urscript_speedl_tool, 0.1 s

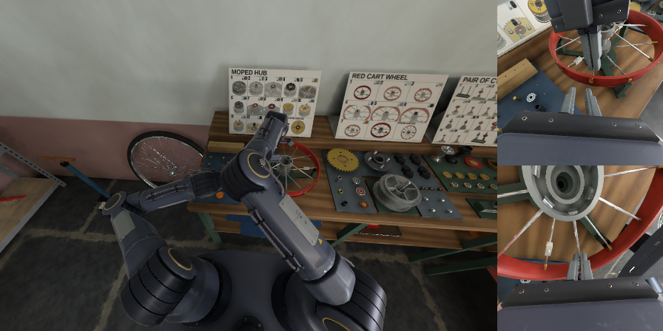R 59 597 429, -17 93 -31, 37 -24 -90, 2. L -15 598 406, 54 64 55, 60 17 -78, 18. Base. Head 5 52. Camera 678, 0 79 62, 100 0 0

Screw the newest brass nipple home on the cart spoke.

speedl(in_tool([0.000, -0.001, 0.000, -0.05, 0.02, 0.05]), a=5) # right
rq_move(255) # right
speedl(in_tool([0.041, -0.087, -0.040, -0.31, -0.19, -1.34]), a=5) # left
rq_move(213) # left
set_base([0.000, 0.000, 0.00])
set_head([0.00, 0.00])
